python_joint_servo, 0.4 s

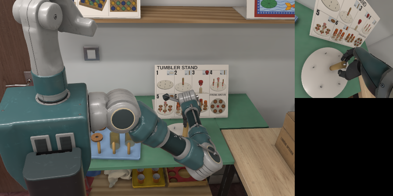R joints -12 49 18 98 31 -67 32, 438 -528 1026, -4 -1 -100, 82 -57 -3, 33, tips 15 23 125, 24 71 125, 6 71 125, -10 39 63, -22 40 58. Torso joints 917. Base. Camera -535 -111 1867, 81 -18 -56, -19 -98 4
arm.servo_j([-0.206, 0.862, 0.312, 1.704, 0.546, -1.161, 0.550])
arm.gripper.move(0.033)
arm.move_thumb(0.015, 0.023, 0.125)
arm.move_index(0.024, 0.071, 0.125)
arm.move_middle(0.006, 0.071, 0.125)
arm.move_ring(-0.010, 0.039, 0.063)
arm.move_little(-0.022, 0.040, 0.058)
torso.move(0.917)
base.move(0.000, 0.000, 0.000)

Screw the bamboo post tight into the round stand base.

arm.servo_j([-0.242, 0.891, 0.335, 1.682, 0.666, -1.087, 0.413])
arm.gripper.move(0.034)
arm.move_thumb(0.015, 0.023, 0.124)
arm.move_middle(0.006, 0.071, 0.126)
arm.move_ring(-0.010, 0.039, 0.065)
arm.move_little(-0.021, 0.040, 0.059)
